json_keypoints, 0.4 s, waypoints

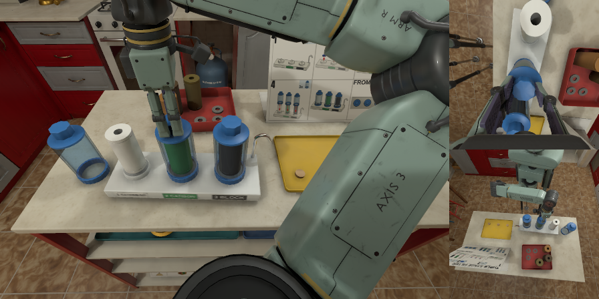R 520 191 207, 0 0 -100, 94 35 0, 40. Base. Head 13 48. Camera 233 17 473, 65 15 -74, 22 -98 0
{"arm": {"points": [520.1, 191.5, 327.4, 492.3, 180.8, 207.4, 548.5, 202.0, 207.5]}, "base": [0.0, 0.0, 0.000], "head": [0.221, 0.838]}

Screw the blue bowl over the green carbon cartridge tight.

{"arm": {"points": [519.7, 191.1, 327.1, 486.6, 178.2, 207.0, 553.2, 203.7, 207.1]}, "base": [-0.7, 0.1, 0.000], "head": [0.218, 0.836]}
